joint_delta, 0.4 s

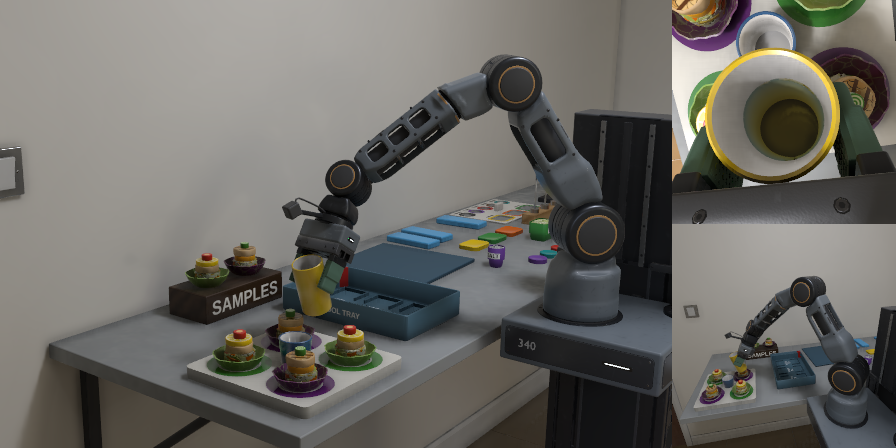R joints 47 24 104 41 35 104, 464 -330 147, 53 -2 -85, -3 -100 0, 55. Torso joints 511. Base. Camera 1643 626 609, -77 -59 -23, -61 79 1

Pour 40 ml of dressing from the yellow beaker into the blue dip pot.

R484510504505490497492 B500500500
